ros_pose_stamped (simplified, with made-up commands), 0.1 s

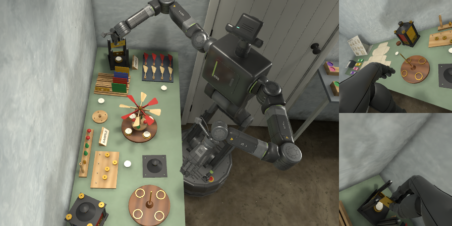R 255 -682 235, -4 -4 -100, -30 -95 5, 0, tips 15 40 125, 21 53 126, 4 54 125, -13 53 122, -28 50 109. L 484 203 286, 0 0 -100, -100 0 0, 96, tips 15 12 123, 21 -106 124, 4 -106 125, -13 -107 122, -28 -104 102. Base. Camera 1057 492 1521, -45 -37 -81, -73 67 10
right_pose: {position: {x: 0.2547, y: -0.6818, z: 0.2354}, orientation: {x: 0.988, y: -0.152, z: -0.016, w: 0.023}}
right_gripper: {position: 0.0000}
right_thumb: {thumb_x: 0.0152, thumb_y: 0.0401, thumb_z: 0.1247}
right_index: {index_x: 0.0214, index_y: 0.0530, index_z: 0.1261}
right_middle: {middle_x: 0.0037, middle_y: 0.0540, middle_z: 0.1248}
right_ring: {ring_x: -0.0126, ring_y: 0.0527, ring_z: 0.1217}
right_little: {little_x: -0.0280, little_y: 0.0499, little_z: 0.1088}
left_pose: {position: {x: 0.4843, y: 0.2029, z: 0.2865}, orientation: {x: 0.707, y: -0.707, z: -0.001, w: 0.000}}
left_gripper: {position: 0.0960}
left_thumb: {thumb_x: 0.0151, thumb_y: 0.0120, thumb_z: 0.1231}
left_index: {index_x: 0.0211, index_y: -0.1057, index_z: 0.1242}
left_middle: {middle_x: 0.0040, middle_y: -0.1062, middle_z: 0.1253}
left_ring: {ring_x: -0.0125, ring_y: -0.1069, ring_z: 0.1215}
left_little: {little_x: -0.0281, little_y: -0.1044, little_z: 0.1022}
base: {forward: 0.0000, left: 0.0000, turn_left: 0.000}

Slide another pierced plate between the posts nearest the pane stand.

right_pose: {position: {x: 0.2473, y: -0.6871, z: 0.2240}, orientation: {x: 0.982, y: -0.186, z: -0.016, w: 0.022}}
right_thumb: {thumb_x: 0.0170, thumb_y: 0.0562, thumb_z: 0.1186}
right_index: {index_x: 0.0201, index_y: 0.0412, index_z: 0.1213}
right_middle: {middle_x: 0.0038, middle_y: 0.0527, middle_z: 0.1242}
right_ring: {ring_x: -0.0123, ring_y: 0.0503, ring_z: 0.1206}
right_little: {little_x: -0.0278, little_y: 0.0498, little_z: 0.1087}
left_pose: {position: {x: 0.4841, y: 0.2030, z: 0.2865}, orientation: {x: 0.707, y: -0.707, z: -0.001, w: 0.000}}
